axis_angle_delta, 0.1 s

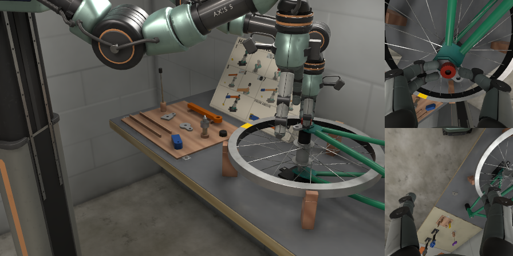R 619 -137 1159, 0 0 -100, 0 100 0, 126, tips 0 -75 146, 12 74 147, -12 74 147. L 644 215 979, 0 0 -100, 5 -100 0, 32, tips 0 25 129, 12 -24 131, -12 -24 131. Base. Camera 681 -831 1461, -29 85 -44, 95 32 -2

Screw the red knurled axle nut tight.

right position: 0.0 0.0 0.0
left position: 0.0 0.0 0.0; rotation: 0.00 0.00 1.00 28.4; gripper: 3.0; thumb: 0.0 -0.3 0.0; index: 0.0 0.2 -0.1; middle: 0.0 0.2 -0.1
base: 0.0 0.0 0.0
